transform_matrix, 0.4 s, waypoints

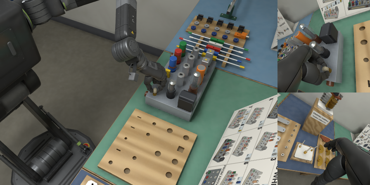R 444 -353 247, 0 0 -100, 98 -19 0, 96, tips 15 -12 123, 21 106 124, 4 106 125, -13 107 122, -28 104 102. L 482 301 69, 0 0 -100, -79 -61 0, 2, tips 14 -34 124, 16 -58 125, 6 -45 63, -10 -43 56, -22 -42 51. Base. Camera 773 -259 807, -35 54 -77, 84 54 -1
right matrix: 0.195 0.981 0.000 0.444 0.981 -0.195 0.003 -0.353 0.003 0.000 -1.000 0.247; gripper: 0.096; thumb: 0.015 -0.012 0.123; index: 0.021 0.106 0.124; middle: 0.004 0.106 0.125; ring: -0.013 0.107 0.122; little: -0.028 0.104 0.102
left matrix: 0.613 -0.790 0.001 0.482 -0.790 -0.613 0.000 0.301 0.001 -0.001 -1.000 0.069; gripper: 0.002; thumb: 0.014 -0.034 0.124; index: 0.016 -0.058 0.125; middle: 0.006 -0.045 0.063; ring: -0.010 -0.043 0.056; little: -0.022 -0.042 0.051
base: 0.000 0.000 0.000

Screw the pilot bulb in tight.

right matrix: 0.195 0.981 0.000 0.443 0.981 -0.195 0.002 -0.353 0.002 0.000 -1.000 0.247
left matrix: 0.621 -0.784 0.001 0.481 -0.784 -0.621 -0.001 0.301 0.002 0.000 -1.000 0.069; gripper: 0.000; thumb: 0.014 -0.052 0.117; index: 0.020 -0.039 0.117; ring: -0.010 -0.044 0.056; little: -0.021 -0.041 0.051
base: 0.000 0.000 0.001
